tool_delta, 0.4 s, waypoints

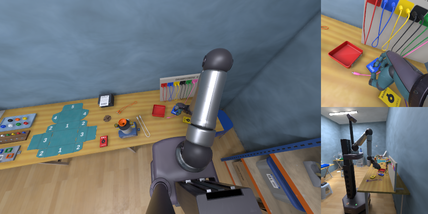R 132 807 438, -32 94 -7, -3 7 100, 10, tips 17 29 106, 17 65 108, 7 44 74, -10 40 66, -21 39 60. Base. Camera 902, 0 86 51, 100 0 0

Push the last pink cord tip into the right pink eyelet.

R496498547499500481501t500500500i500500501m500500500r500500499l500500499 B500501500
